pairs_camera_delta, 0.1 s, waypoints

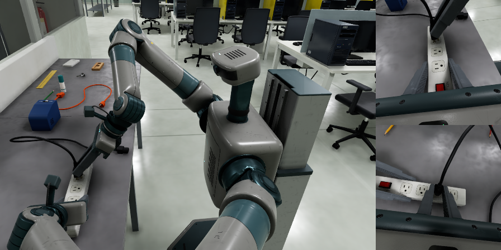R -334 134 770, -66 70 27, -19 -51 84, 21. L -327 218 719, -17 7 98, 98 -6 17, 52. Base. Camera 1453, 4 -86 -51

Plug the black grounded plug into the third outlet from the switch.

R: position x=-1 y=+9 z=+5 rotation rx=+0.4 ry=+0.4 rz=-0.4 grip=-21 | L: position x=+0 y=+0 z=+0 rotation rx=-0.5 ry=+0.1 rz=+0.2 grip=-10 | base forward=+0 left=+0 turn_left=+0.0
